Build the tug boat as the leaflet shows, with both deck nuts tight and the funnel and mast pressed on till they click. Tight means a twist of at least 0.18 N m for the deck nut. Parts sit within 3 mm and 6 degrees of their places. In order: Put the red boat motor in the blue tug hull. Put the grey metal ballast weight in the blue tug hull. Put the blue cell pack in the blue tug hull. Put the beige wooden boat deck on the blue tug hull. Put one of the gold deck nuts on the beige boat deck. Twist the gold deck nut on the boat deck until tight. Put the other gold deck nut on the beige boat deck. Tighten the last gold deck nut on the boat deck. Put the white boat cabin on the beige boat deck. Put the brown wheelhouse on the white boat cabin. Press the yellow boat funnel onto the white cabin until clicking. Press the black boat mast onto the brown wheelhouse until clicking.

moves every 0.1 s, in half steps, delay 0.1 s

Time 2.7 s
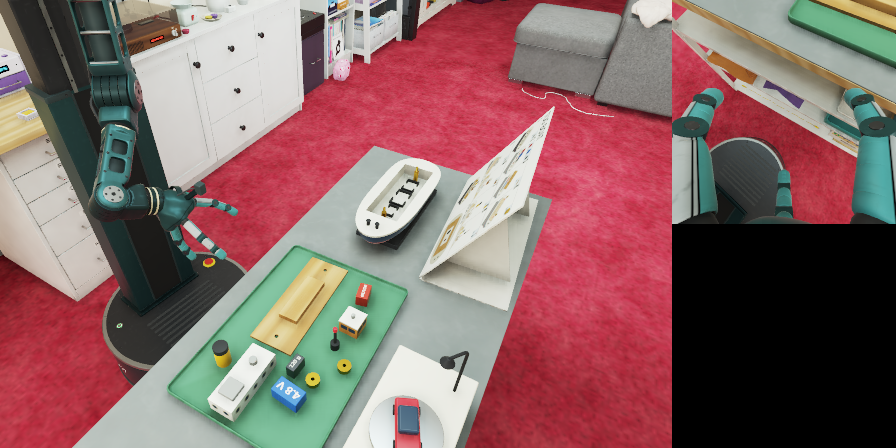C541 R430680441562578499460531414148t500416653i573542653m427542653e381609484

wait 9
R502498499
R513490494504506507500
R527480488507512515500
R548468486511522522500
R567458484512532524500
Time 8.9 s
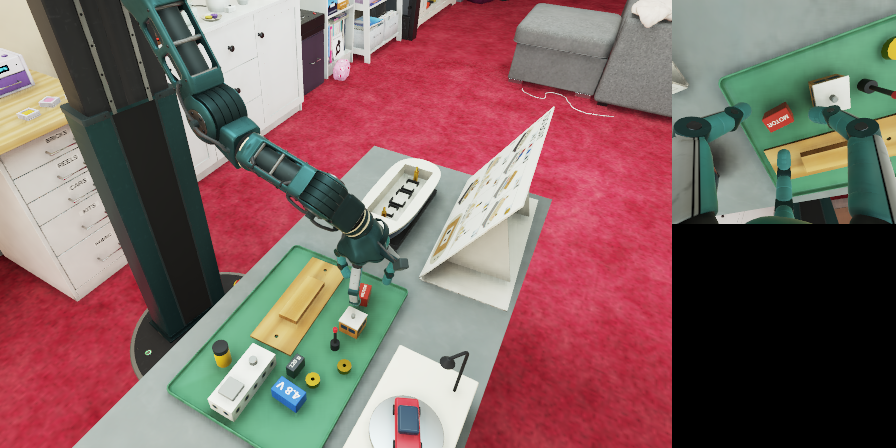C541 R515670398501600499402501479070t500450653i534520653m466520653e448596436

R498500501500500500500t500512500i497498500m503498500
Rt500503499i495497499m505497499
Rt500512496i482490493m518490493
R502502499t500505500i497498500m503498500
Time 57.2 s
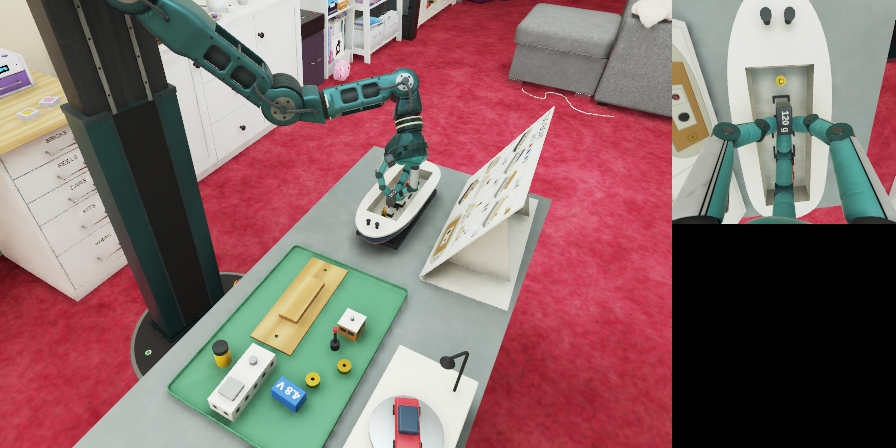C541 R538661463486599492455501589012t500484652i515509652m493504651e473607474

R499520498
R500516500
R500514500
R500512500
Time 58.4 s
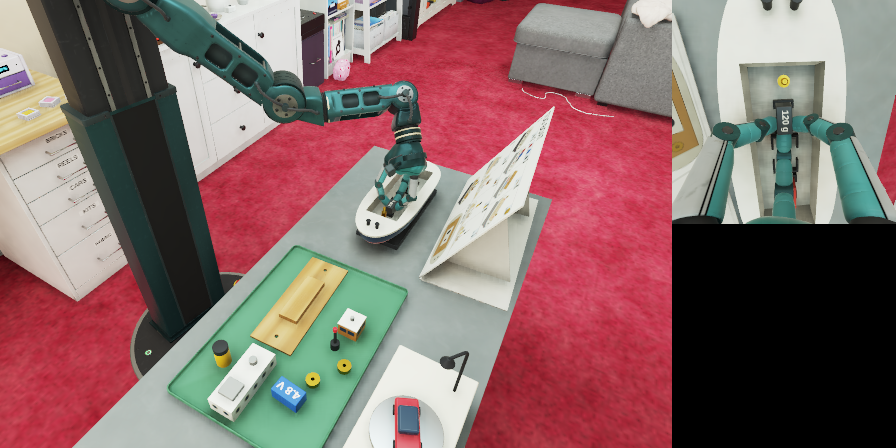C541 R538668463485598490454502589014t500482652i517510652m493504651e473606474

Ri501501500m498501500
Rt500498499i502501499m497502500
Rt500493500i506504500m489506501
Rm488507501
Rt500496501i503502501
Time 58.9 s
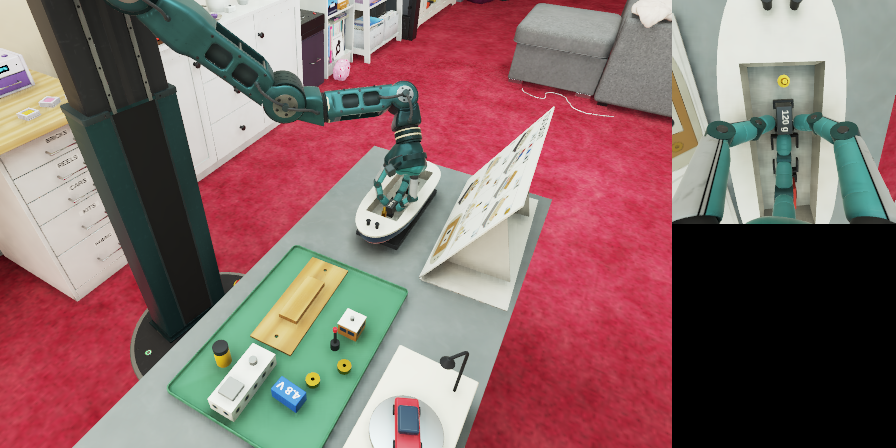C541 R538668463485598490454502589024t500477652i520512652m488507651e474606474

Rm490506502
R500490500m491505502
R500464500m493504502
R500454500m499501501
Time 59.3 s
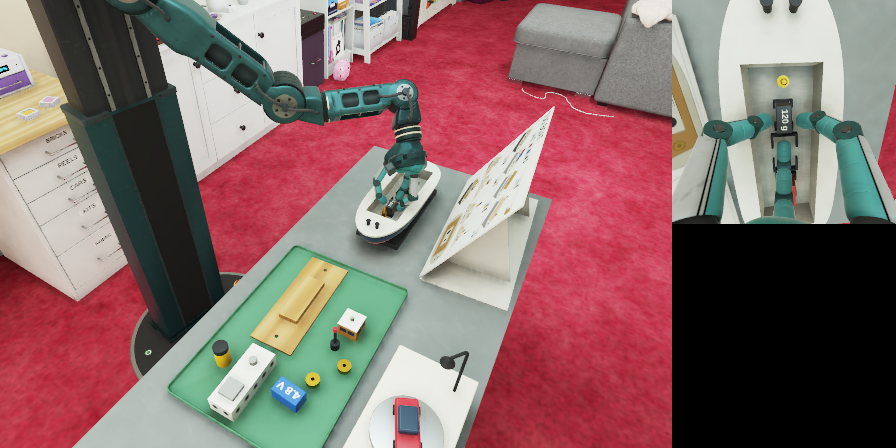C541 R538666463485598490455502589035t500475652i522513653m477513652e473606474

R500472500m502499500
hold
R500500500
R500500500
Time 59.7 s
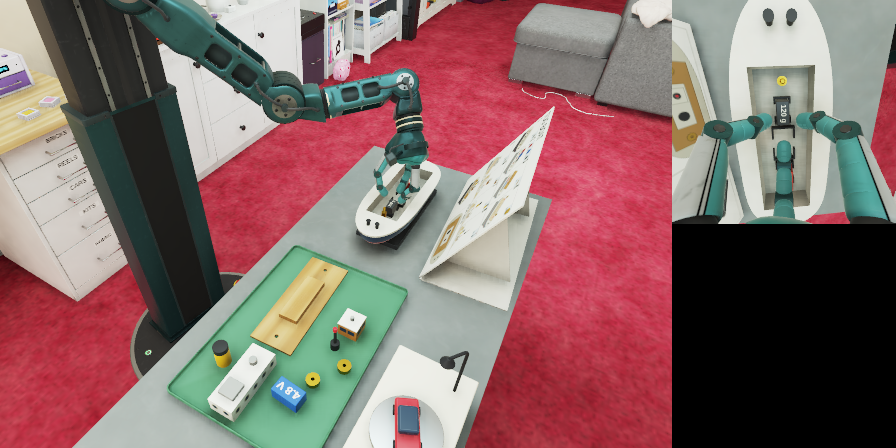C541 R538661463485598490454502589035t500475652i522513653m478513652e473607474

hold
R499494498499502498500t500495500i504502500m496502500
R497484497498502494500t500489500i509505500m491505500
R491476492498504486500t500485500i513508500m486508500
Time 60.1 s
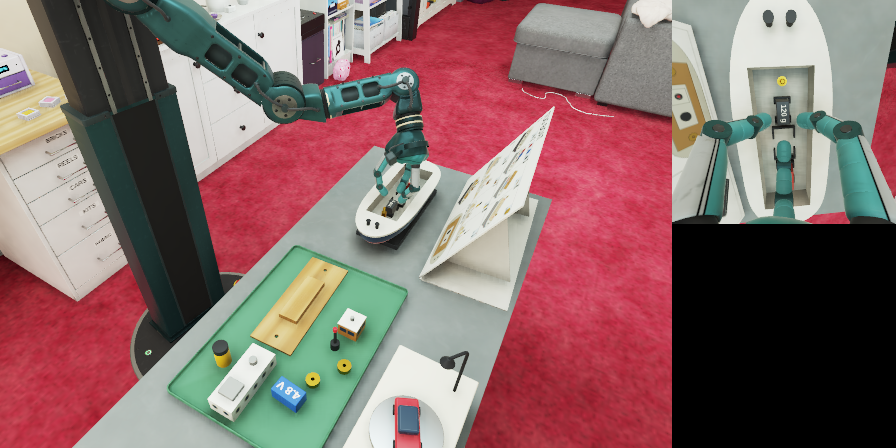C541 R538660463486598490455503589038t500472653i524514653m477513652e473607474

R482472481498510476500t500483500i515509500m484509500
R472474466496516464500t500488500i512507500
R461480447493520451500t500493500
R450488427491522445500
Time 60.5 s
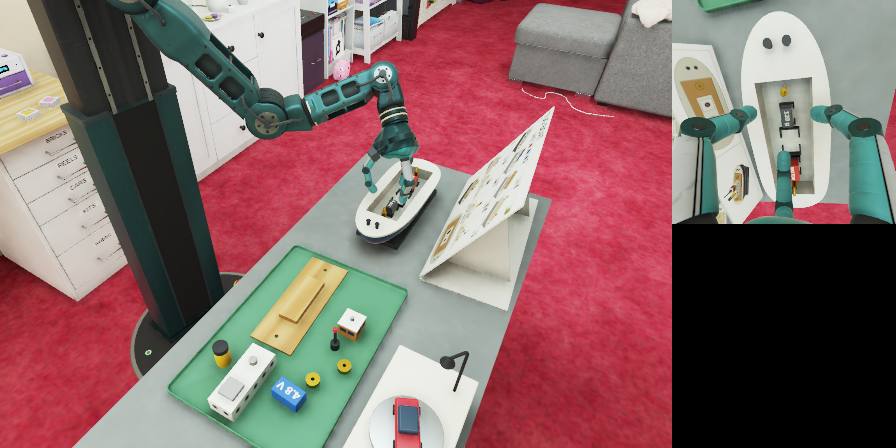C541 R534655457507599488465514592074t500454653i539523653m461523652e464615472

R446494410491524445500
R445498400489526449500
R446500391487526456500
R448504387486524465500
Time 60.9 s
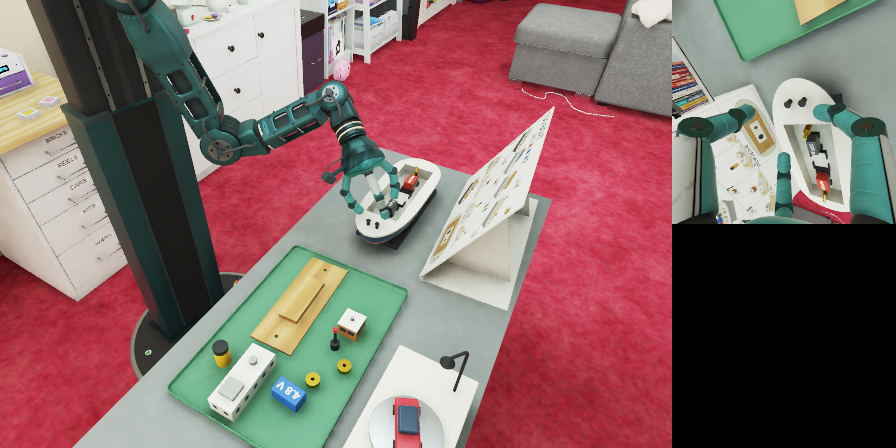C541 R524653438540588476490530595078t500453653i541524653m460523652e439628466

R448506387488524473500
R448508387490524482500
R449510389491522489500
R448514387493522495500
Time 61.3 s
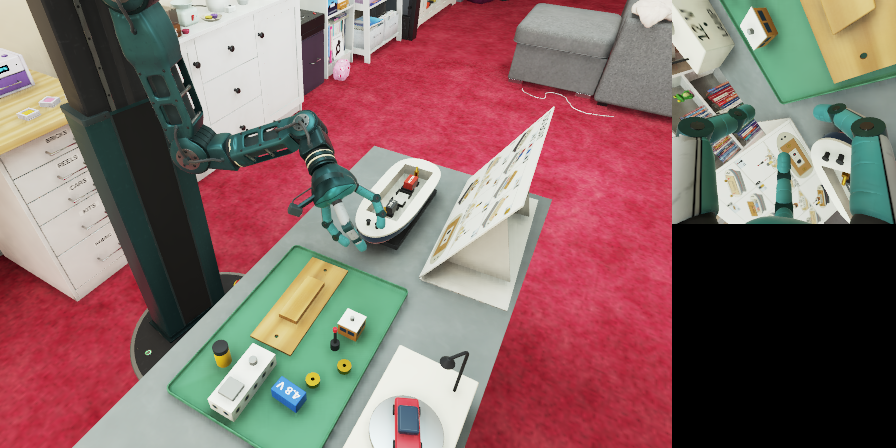C541 R513654413550578462512537592078t500453653i541524653m460523652e424632463

R446518388497524500500
R448520390502524506500
R448522390506524511500
R448524390511526517500
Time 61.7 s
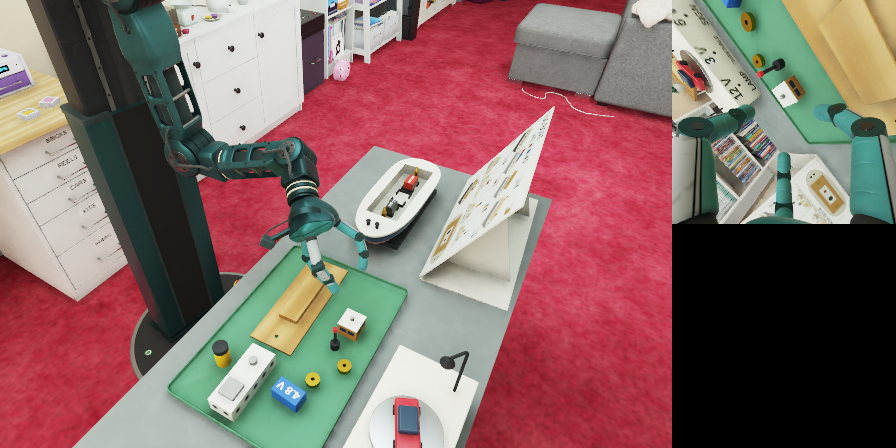C541 R501658389542579455527537589078t500453653i541524653m460523652e423632460

R448526390518526519500
R451528390526526522500
R455530392533528524500
R462526401537530526500
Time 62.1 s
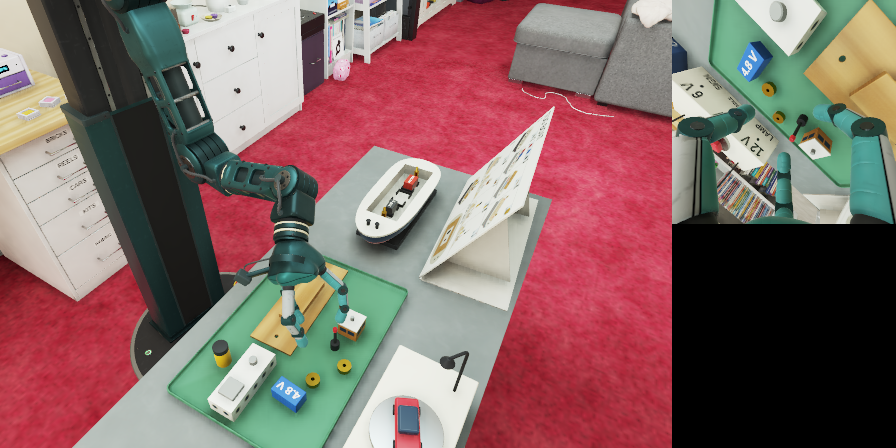C541 R489664366522590462539528588078t500453653i541524653m460523652e432629449

R471524415539528525500
R479520431535526523500
R486518449529522520500
R492514468523516515500
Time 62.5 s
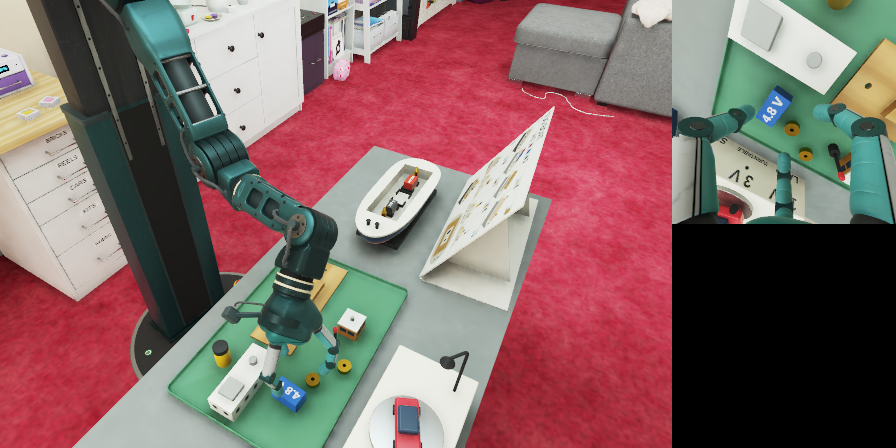C541 R483670350501599486553512584078t500453653i541524653m460523652e447615426

R494506487512508508500
hold
hold
R501500502499500498500
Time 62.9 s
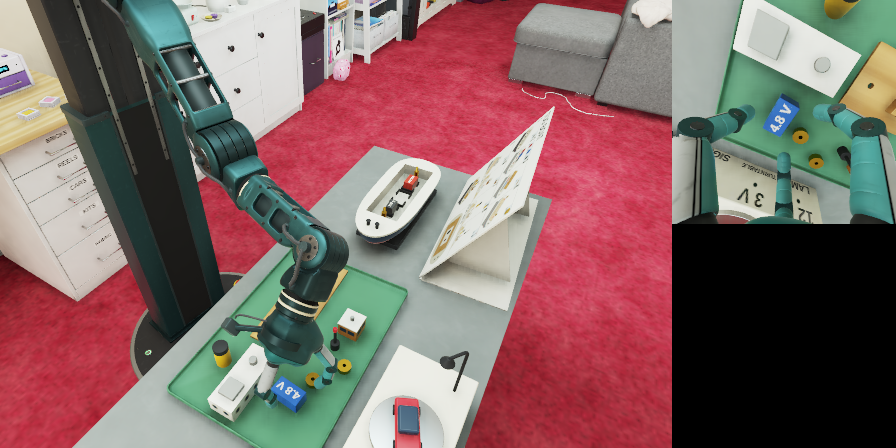C541 R482671347495600494557508582078t500453653i541524653m460523652e453604415

hold
R500502500
R500506500t500504500i496498500m503498500
R498518501t500510500i492495500m508495500
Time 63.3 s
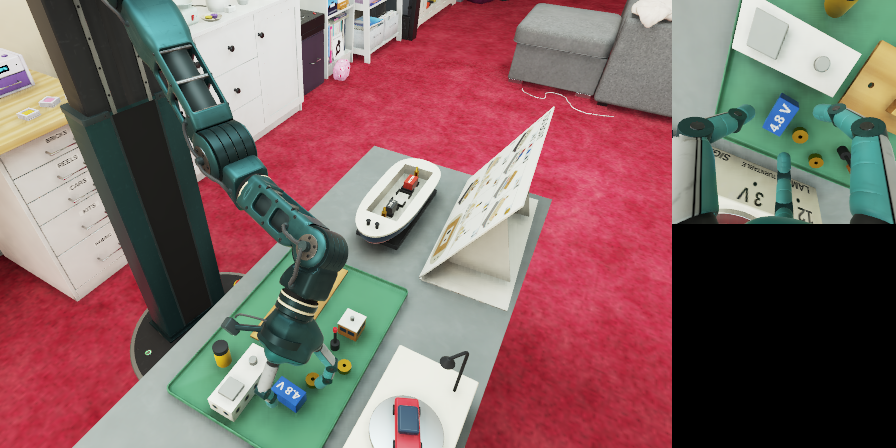C541 R482671347496600493557508582078t500453653i541524653m460523652e453604416

R500530500t500512500i489494500m510494500
R500532500t500512500i489494500m510494500
R500524500t500513500i489494500m510494500
R500514500t500513500i489493500m510494500
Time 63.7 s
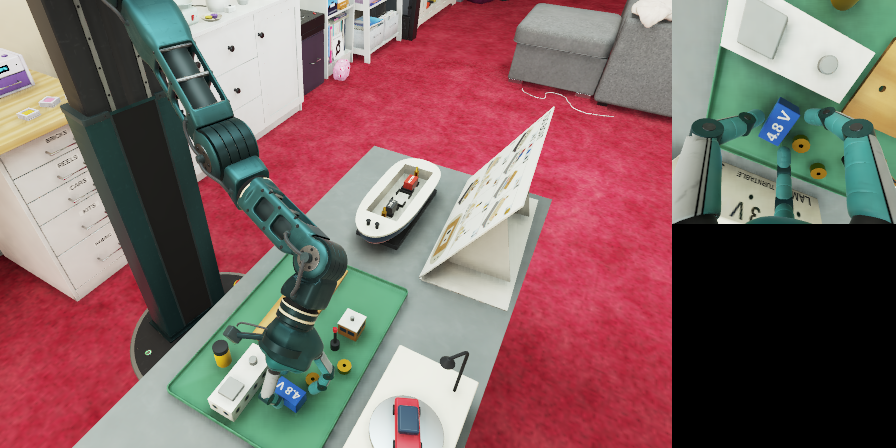C541 R482677347496600493557508582052t500467653i530517653m470517652e454602415

R500506500t500505500i490494500m510494500
R500502500t500502498i497498498m502499499
Rt500506497i494496496m505497497
Rt500510495i492495494m507496495
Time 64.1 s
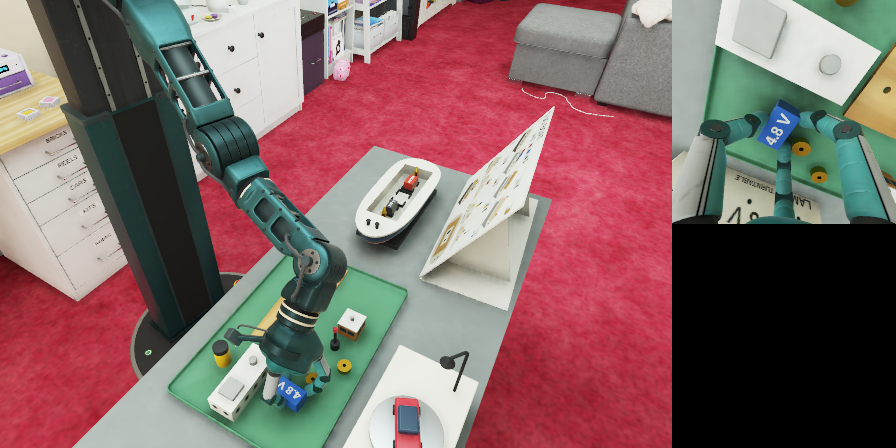C541 R482678347496600493557508582041t500470653i524514653m476514653e455601414

Rt500510496i492495496
R500496500t500512496i492495497m508495497
R498484504t500511497i493495498m506495498
R499472508497496497500i494495498m506495498
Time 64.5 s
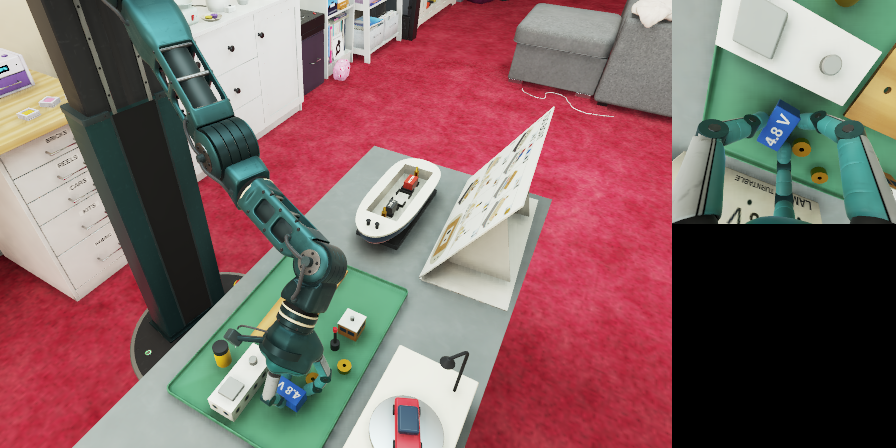C541 R482678347496600493557508582038t500471652i522513651m477513651e455602414

R497466518492492491500i494495498m506495498
R495464528487490487500i494494497m505495498
R496466545482486484500i494494497m505494498
R499470558476480481500i494494497m505494497
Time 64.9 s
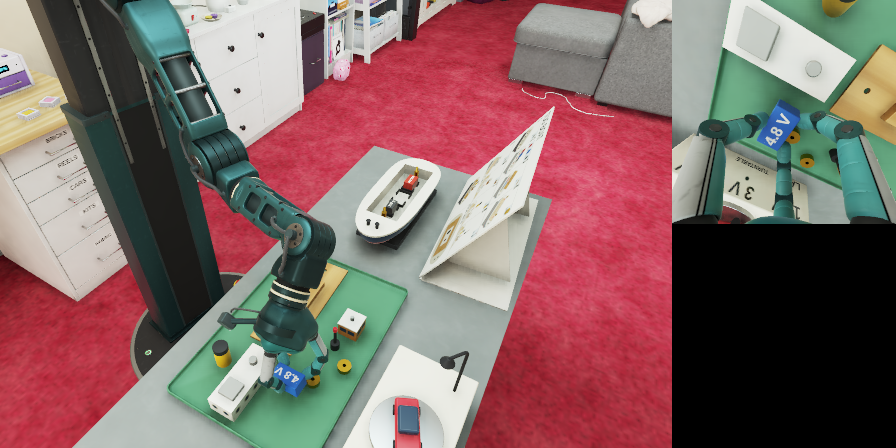C541 R482670351503599486553510584037t500471653i522513652m478513651e448613423

R502476574474476478500i495494497m505494497
R513480593468472474500i495493497m504494497
R522482611464470473500i491495496m508496497
R533482618465468474500
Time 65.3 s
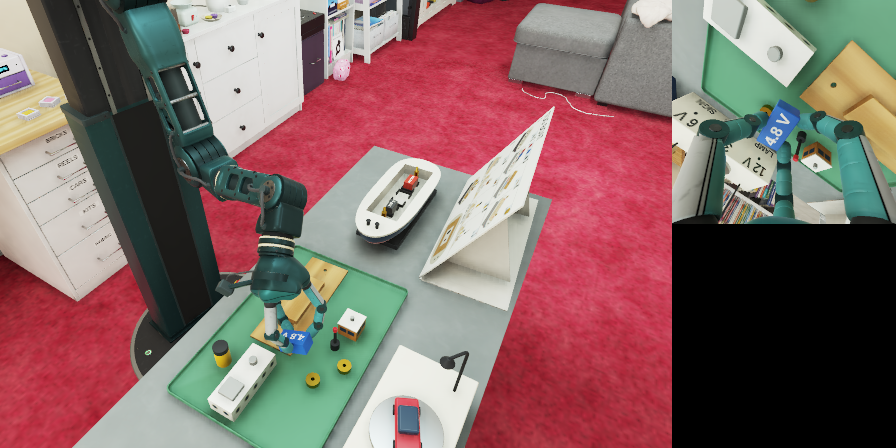C541 R484665368524592468539521590037t500471653i522513651m478513651e433627444

R546478618469468479500
R556474615476470484500
R561470611481472487500
R564470611485474492500
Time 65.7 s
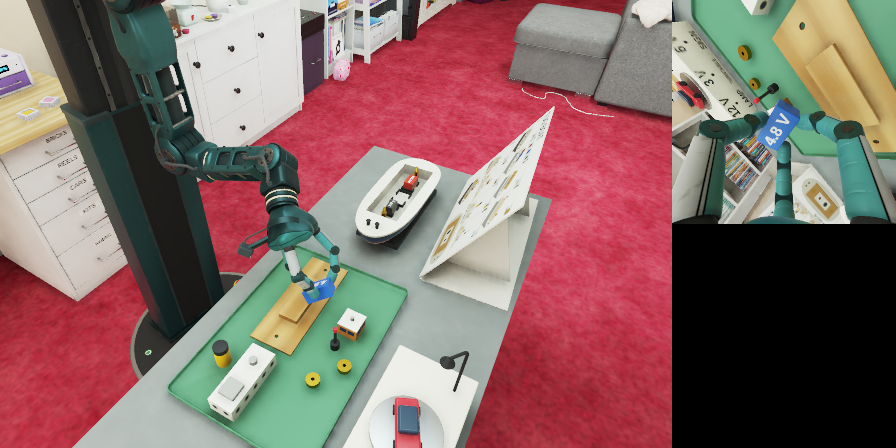C541 R494659393544579457523536590036t500470653i521512651m478513651e417632463

R564470611488474495500
R564472611492474499500
R565476613495472504500
R565482613498470507500
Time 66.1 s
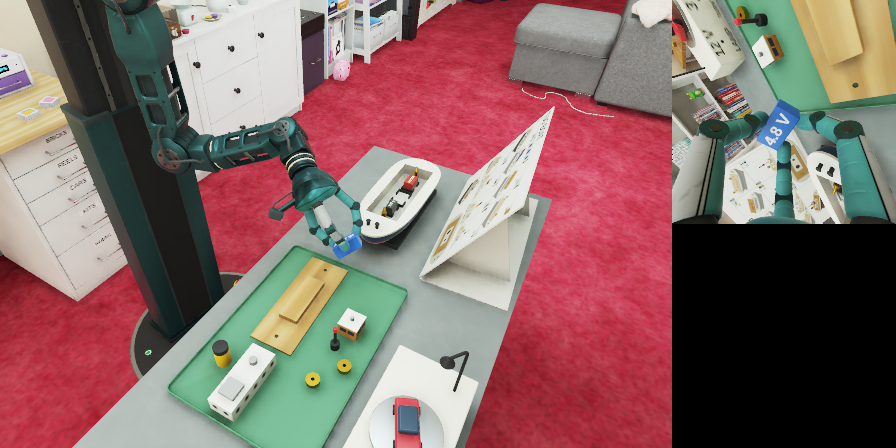C541 R507653416553575460507543590036t500470653i521512651m478512651e414632465

R563490614499470511500
R560498616500468518500
R561502618499464524500i493495497
R563508614500458531500
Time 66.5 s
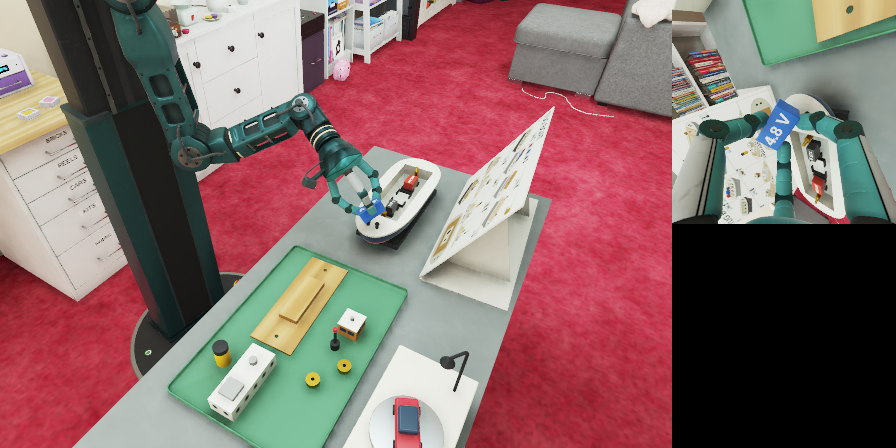C541 R520651441553580470483544588036t500470653i521512651m478512651e422632466

R563514607501454538500
R561516595502452543500
R558518582501452546500
R551516564504452546500
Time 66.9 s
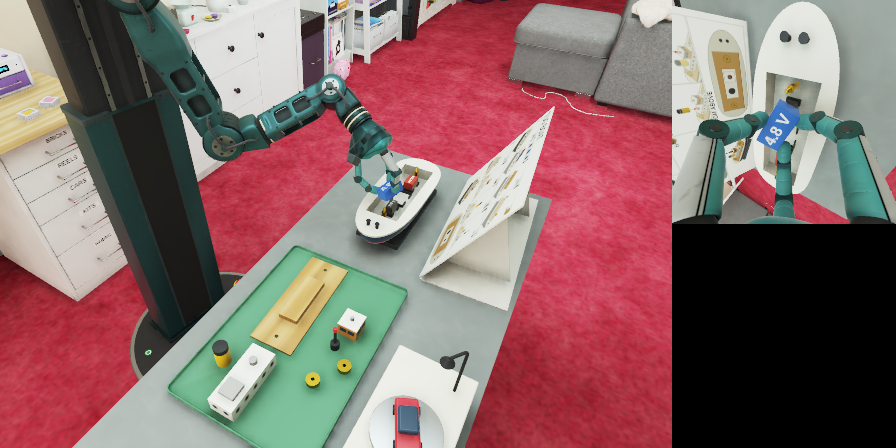C541 R533655463535592485444534576036t500470653i521512651m478512651e439628471

R544514550505454543500
R534512532505462535500
R524508516505474525500
R511502507505488512500
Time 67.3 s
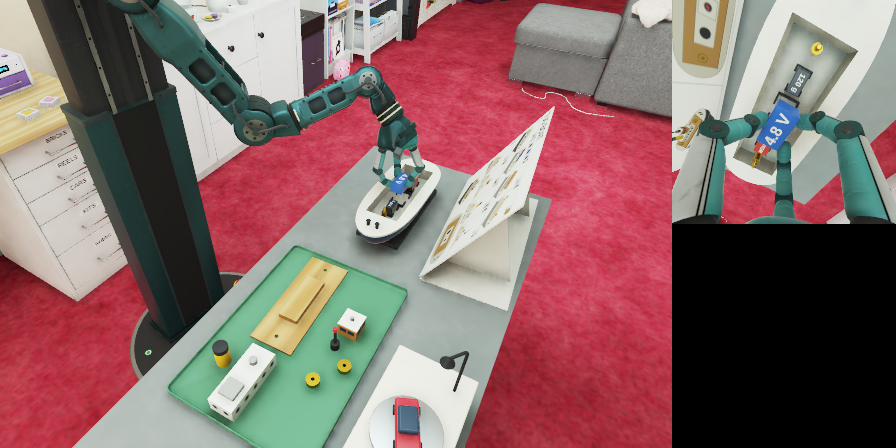C541 R541658473509599494417511555036t500470653i521512651m478512651e456620473

R501498502503496503500
R499498498i494495497m506495497
Ri494495497m506495497
R500504500i494495497m506495497
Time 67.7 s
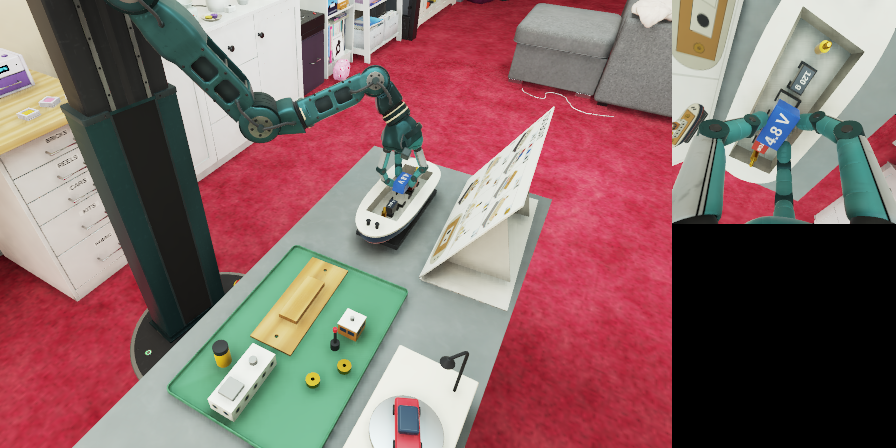C541 R541658473506600496415507552036t500470653i521512651m478512651e459618473

R500514500497500497500i494495498m506495498
R497522500i494495498m506495498
R497522500497500497500i494495497m506495497
R498520501i494495497m506494497
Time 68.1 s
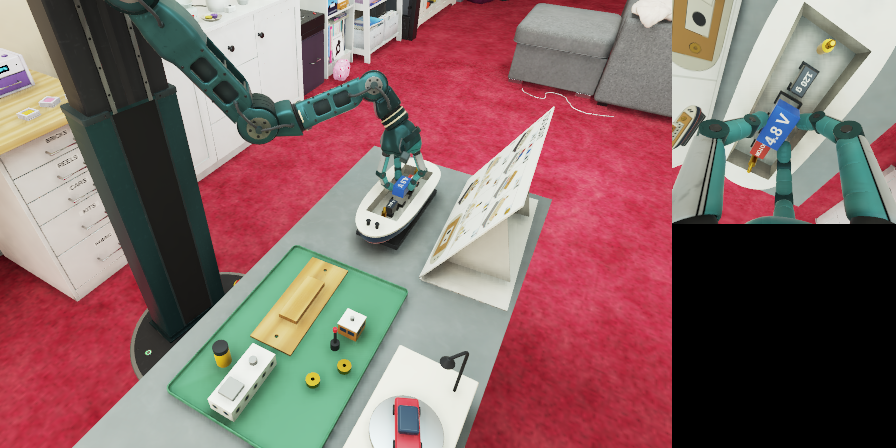C541 R541662473508600495415509552036t500470653i521512651m478512651e458619473

R500518500i494495497m506494497
R500516500i494495497m506494497
R500514500i494495497m506494497
R500512500i494495497m506494497
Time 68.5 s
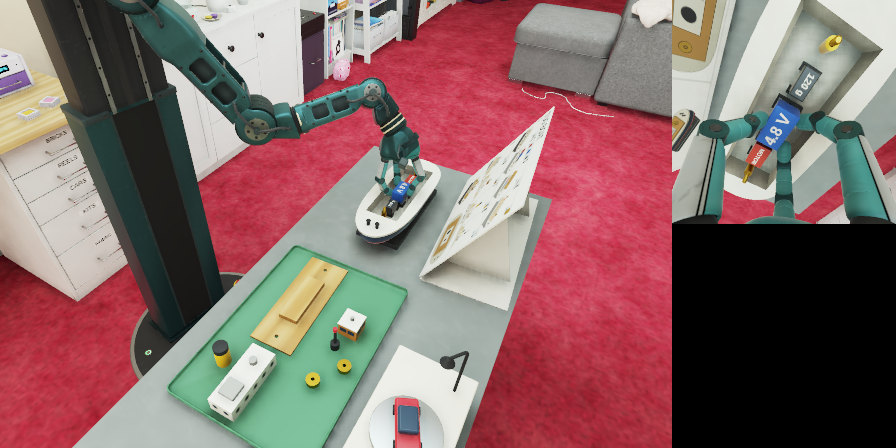C541 R541666473508599494415510552036t500470653i521512651m479512651e457619473

R500512500i494494497m506494497
R500510500i494494497m506494497
R500506500t500512496i494494497m505494497
Ri494494497m505494497
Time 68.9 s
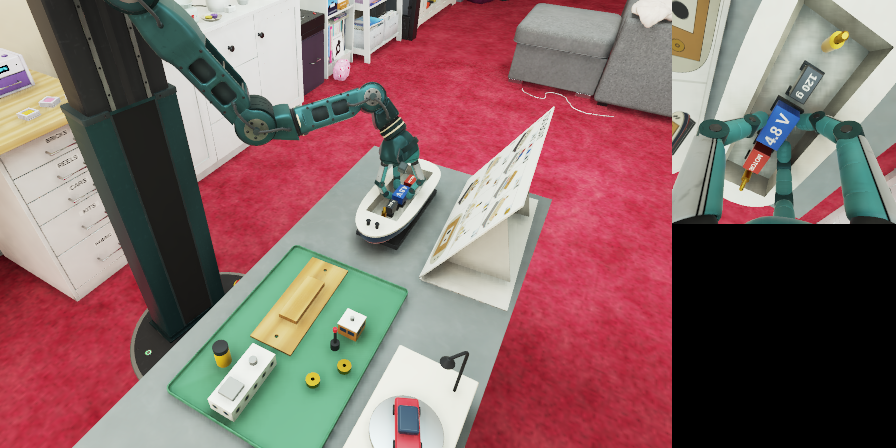C541 R541668473508599494415510552036t500470653i521512651m479512651e457620473

Ri494494497m505494497
Ri494494497m505494497
Rt500508497i496496498m503496498
Rt500502500i499499500m501499500
Rt500499500i501500500m499500500
R500498500t500499500i501501500m499501500
Rt500498500i502501500m498501500
R500500500t500498500i503502500m497502500
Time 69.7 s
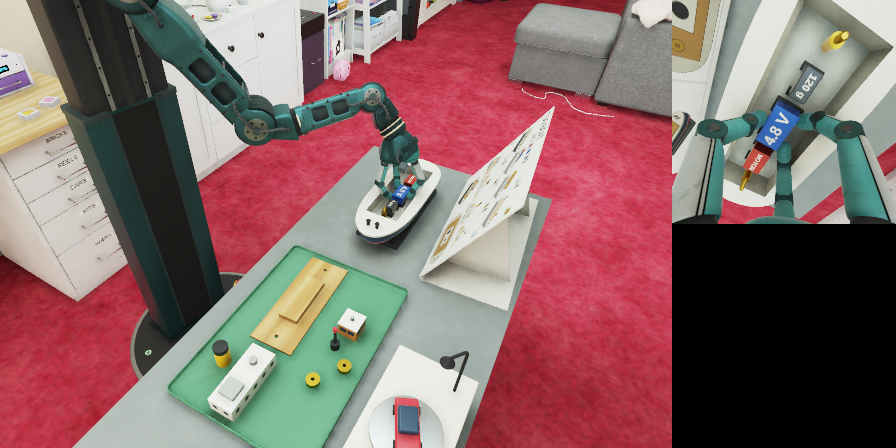C541 R541668473508599494415510552039t500468653i522513651m478513651e457620473

Rt500496499i505503500m495503500
Rt500498499i505503500
Rt500499500i505503501m495503501
Rm495503501
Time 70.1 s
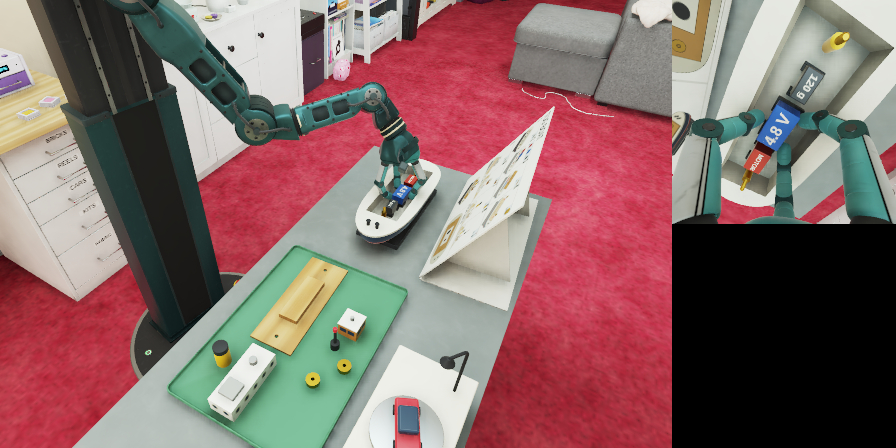C541 R541668473508599494415510552045t500465653i524514651m475514650e457620473

R498492501i504502501
R497468503
R498454501
R500466500m500500501
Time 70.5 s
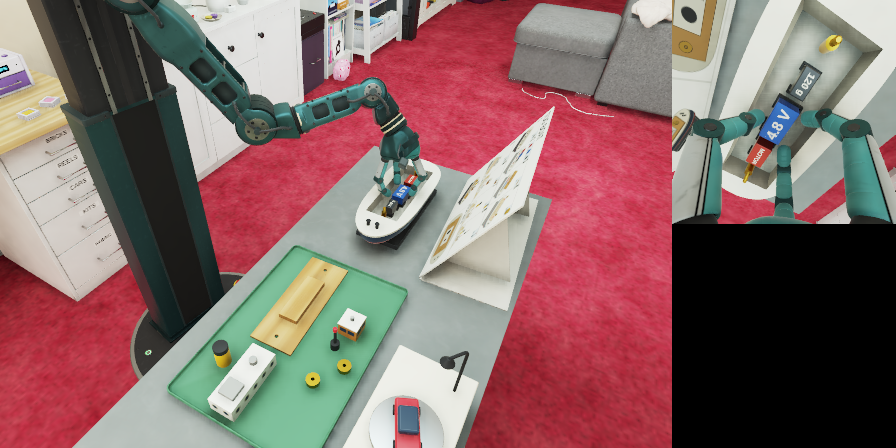C541 R541664473508599494415510552050t500465653i528516652m472516651e457619473

Rt500501500m500500501
hold
Rt500501499
R497498500t500497499i504502500m496502500
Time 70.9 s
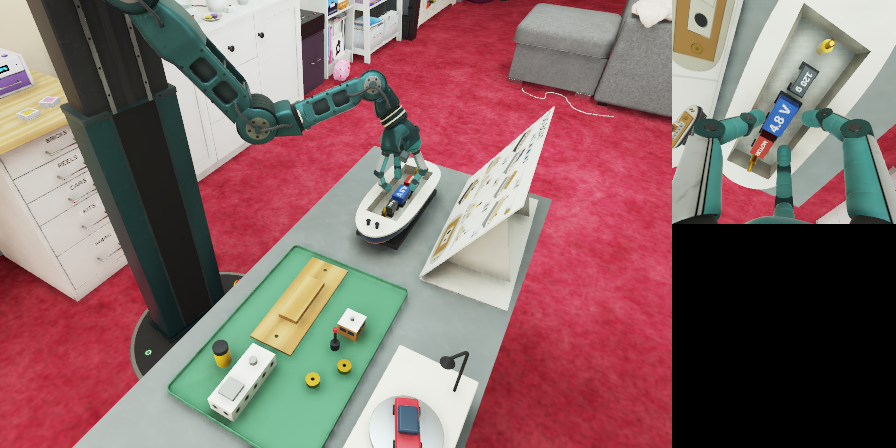C541 R541661473508599494415510552050t500466653i528516652m471517652e458619473

R487490497501504494500t500491500i509505501m492505501
R474482493501510489500t500486500i513508501m487507500
R459478488502514480500t500483500i515509500m485509500
R447482479503518472500t500488500
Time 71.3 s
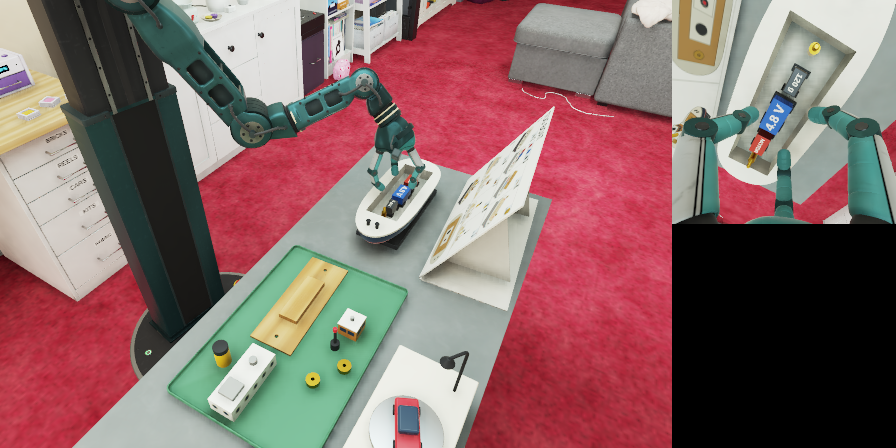C541 R538658472514599494418515556072t500455653i538522653m462522653e454621473

R433492467503524463500
R424498452504530458500
R421504433506534454500
R428508417506534454500
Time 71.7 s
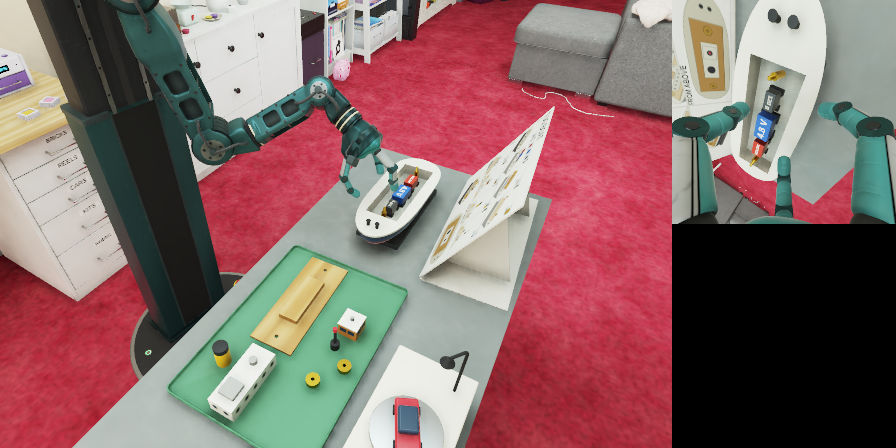C541 R524656464540591492437533570091t500446653i546527652m454527652e433630469

R437510402504532458500
R446512394504530468500
R451518390505528481500
R452524389505524491500
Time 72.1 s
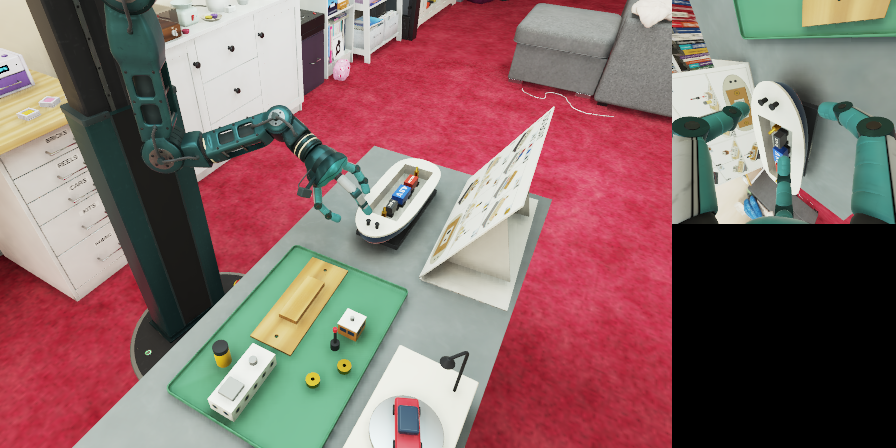C541 R511658443560578484465544583091t500446653i546527652m453527652e407632464

R449532392508522504500
R443538397510522515500
R441536401513524525500
R442532405518526534500
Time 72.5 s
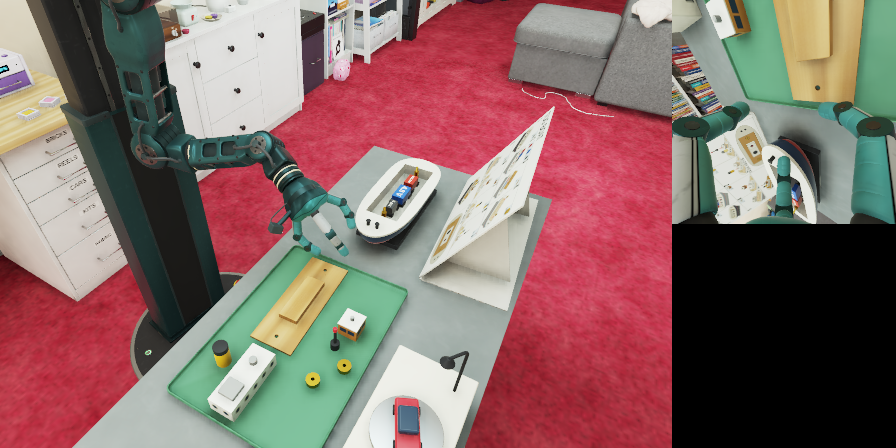C541 R500665420554582480478536591091t500446653i546527652m453527652e402632468

R448526413523526543500
R458520421526526546500
R471516433527524548500
R482516450524520545500
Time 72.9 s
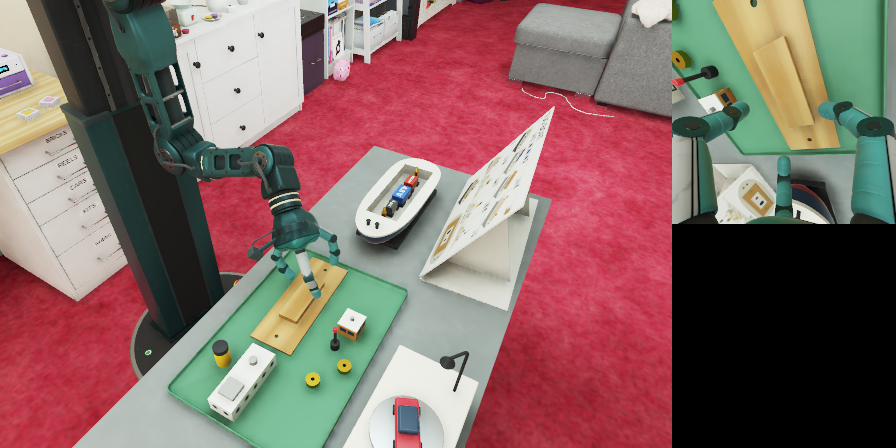C541 R488671403524596489488514598091t500446653i546527652m453527652e416632463

R493516467517516536500
R499514480510512525500
R501506492506506513500
hold
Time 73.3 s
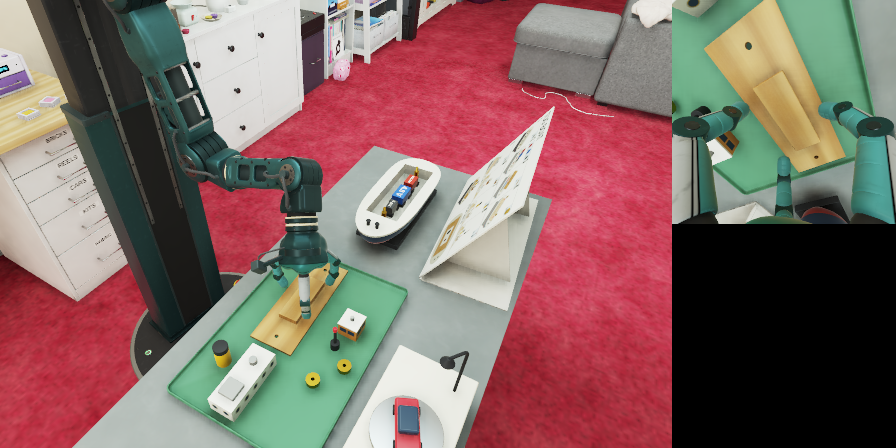C541 R486674397500600500497500600091t500446653i546527652m453527652e431629452

hold
R497516500t500501500i499499501m501499500
R499532498t500507500i494496501m506497500
R500534500t500512500i489494500m510494500
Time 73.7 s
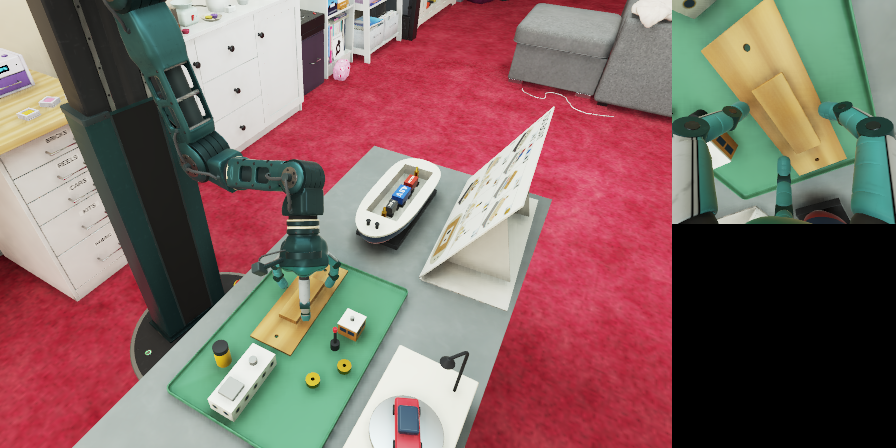C541 R486676397500600500497500600090t500447653i546527652m454527652e432629451

R500526500t500512500i490494500m510494500
R500516500t500512500i489494500m510494500
Rt500512500i490494500m510494500
R500514500t500506500i490494500m510494500
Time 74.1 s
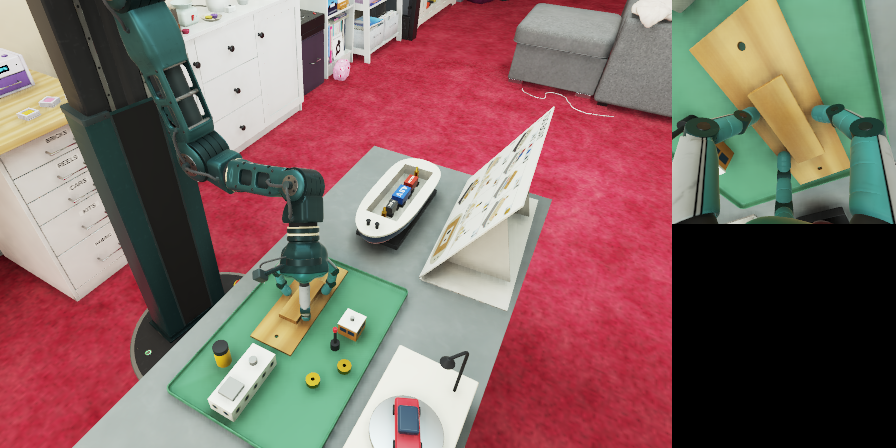C541 R486679397500600500497500600068t500461653i539522653m463522652e432629451

Rt500506500i490494500m504498500
Ri496497500m504498500
Ri499500500m504498500
R500512503
R498502504500500497500t500505498i495497499m503498499
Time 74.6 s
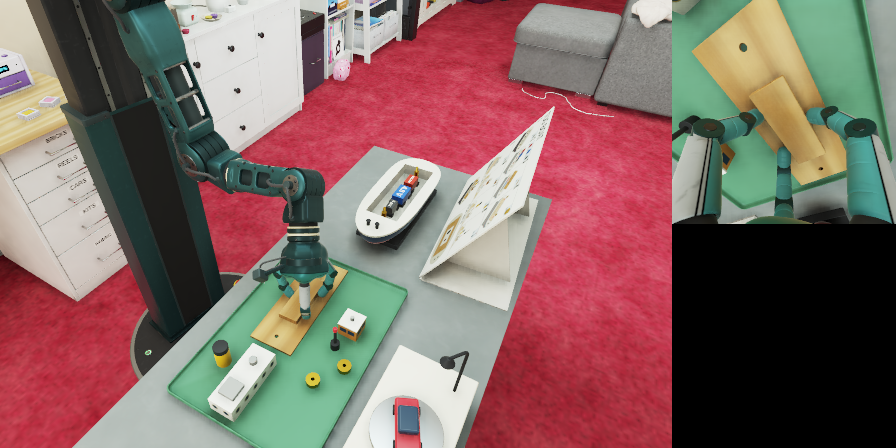C541 R486679396500600499497501600057t500465653i534519653m469518652e432629451

R498488507501500492500t500509497i490494498m508496498
R497470515496498480500t500512496i485491496m512493496
R498456525493498467500i484491495m512493496
R501454546491498455500i482490495
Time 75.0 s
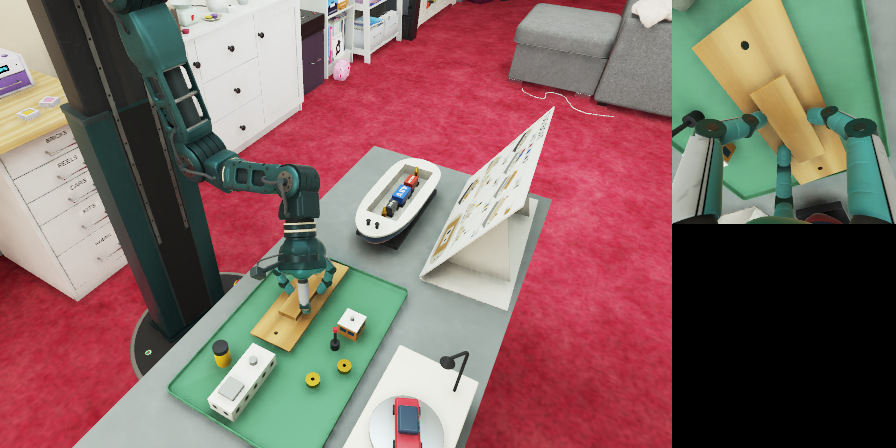C541 R486677398507600498497502600050t500470652i534519653m473516651e428630454

R511454561489500446500i483491495m508496497
R527458576485502445500m507497498
R542460588485504447500m507497498
R554460596487504459500m507498498
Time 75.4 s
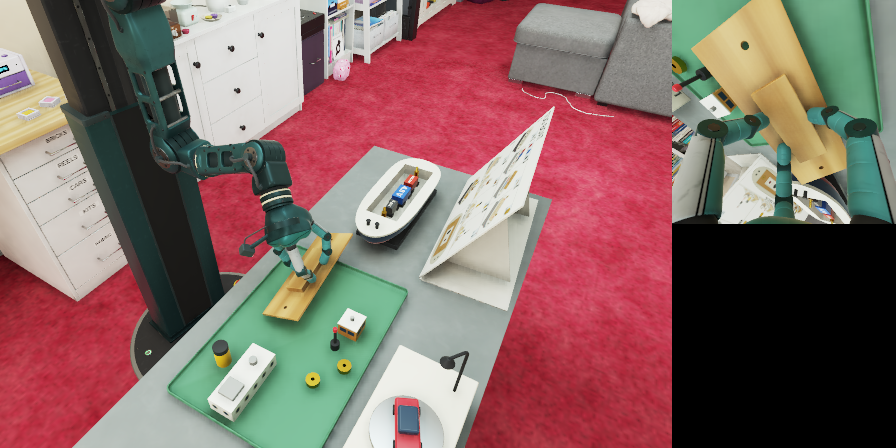C541 R490667409541590490499512599048t500472651i534520653m475514651e411632466

R563458598487506469500m507498498
R570458597488504479500m508498498
R575460596491502489500m508499498
R578464597494500502500m508499498
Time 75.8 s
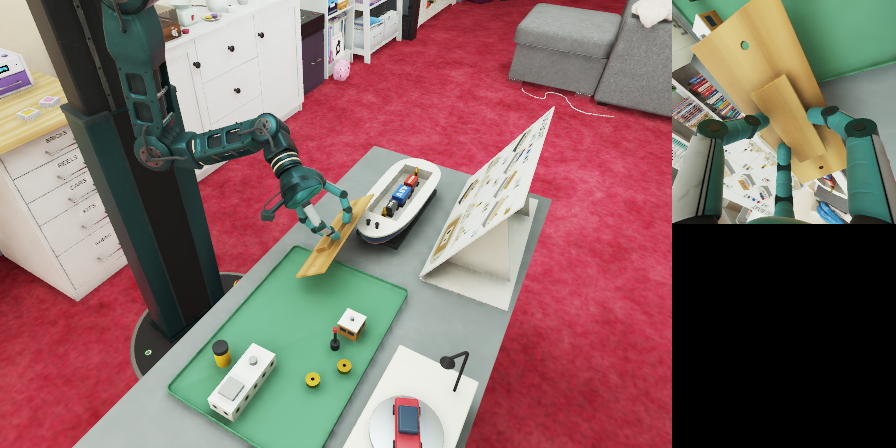C541 R503657430561576479507522597048t500472651i534520653m475514651e405632466

R579470598496498511500m508499498
R583482597504496523500m508500498
R587492592510496534500m508500497
R588502581516498544500m508500497
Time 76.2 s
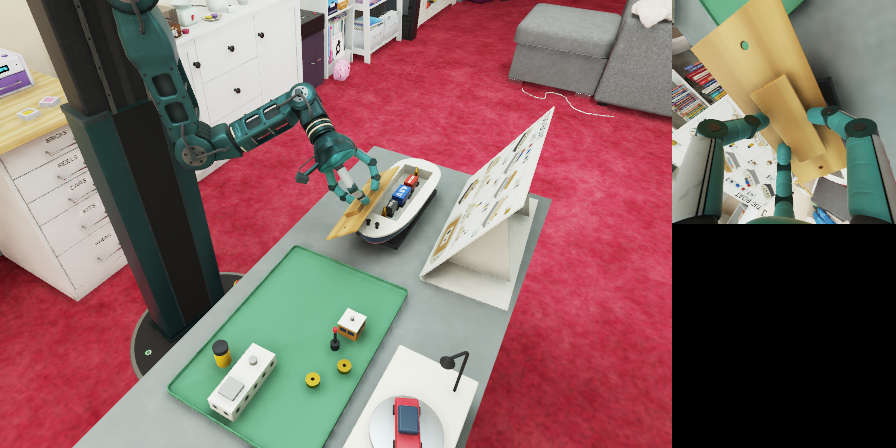C541 R520651450556579477504525597048t500472651i534520653m475514651e427631468

R586508569521502550500m508500498
R575510550522504549500i483490494m508501498
R562510534521506545500t501505498m508501498
R549510522519506539500t501505499m508501498
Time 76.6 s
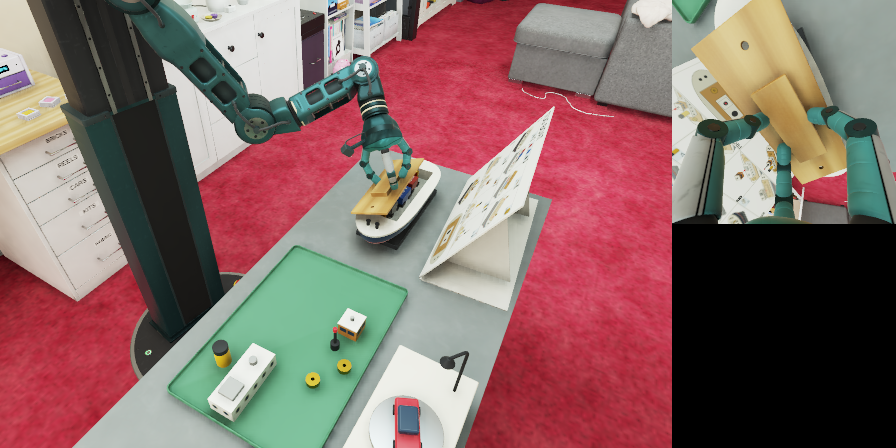C541 R537653466526596488499513599048t500472651i534520653m475514651e459618476

R538508515515508534500t501505499m508501498
R525506508510506525500t501505499m508502498
Rt501505498m508502498
Rt501505498m508502498
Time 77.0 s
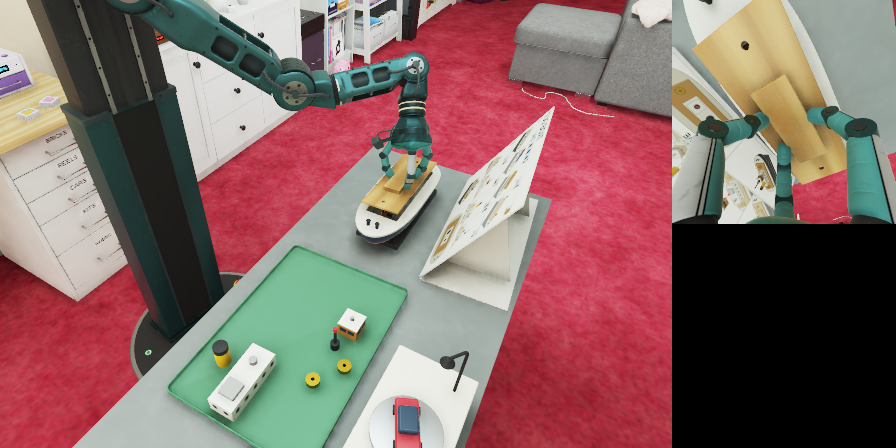C541 R545655470501600498502502600048t500472652i534520653m475514651e480599477

R497500500502500499500t501504499m507503499
Rt501504499m508503499
Rm508503498
R502504499t501505498i483490494m508502498
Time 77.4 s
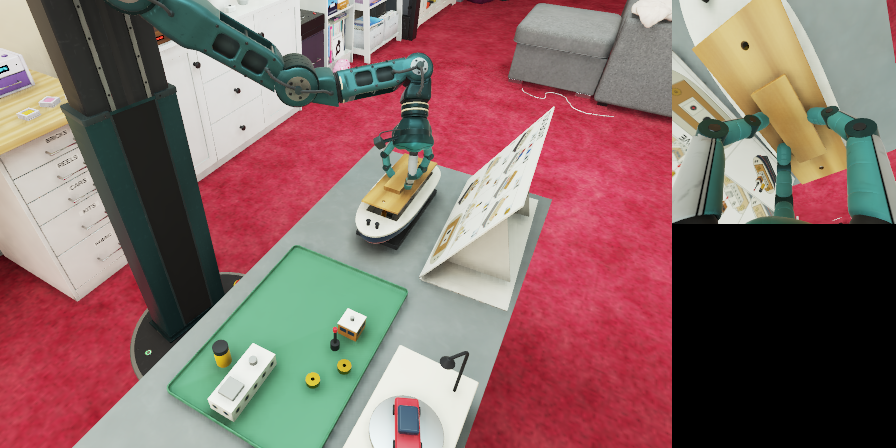C541 R545655470500600500503500600048t500472652i534520653m475514651e480598476

R503510497501498502500m507503498
R503510497503498500500t501504499i484490495m507503499
R502506499t501504499m507503499
R500506500i483490494m508503498
